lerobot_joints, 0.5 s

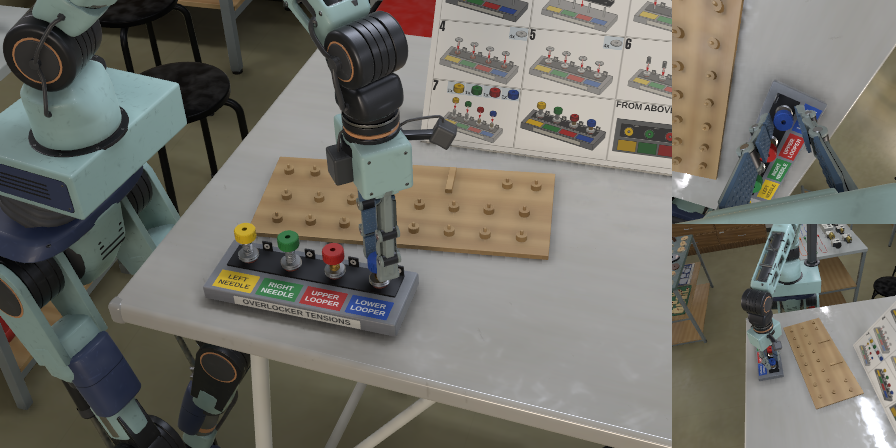R joints -15 38 -36 87 24 63 108, 570 -82 77, 0 0 -100, 73 -69 0, 36. Torso joints 398. Base. Camera 1003 -885 870, -40 66 -63, 88 46 -8
{"j1.pos": -15.4, "j2.pos": 38.0, "j3.pos": -35.8, "j4.pos": 87.0, "j5.pos": 23.9, "j6.pos": 62.7, "j7.pos": 107.7, "grip.pos": 26, "t1.pos": 398.0, "forward.pos": 0.0, "left.pos": 0.0, "turn_left.pos": 0.0}

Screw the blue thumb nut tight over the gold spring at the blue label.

{"j1.pos": -16.8, "j2.pos": 35.6, "j3.pos": -38.4, "j4.pos": 84.0, "j5.pos": 22.9, "j6.pos": 68.4, "j7.pos": 108.5, "grip.pos": 26, "t1.pos": 397.7, "forward.pos": -0.1, "left.pos": 0.0, "turn_left.pos": 0.0}
